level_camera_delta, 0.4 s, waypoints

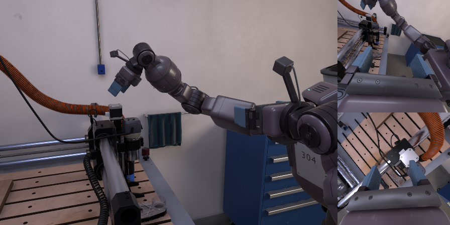R -199 166 1029, -62 77 14, 23 0 97, 70. L 198 142 559, -28 10 95, 96 -4 28, 94. Camera 685, 0 24 97, 100 1 0

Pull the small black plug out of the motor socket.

R507495497500501502500 L500500500
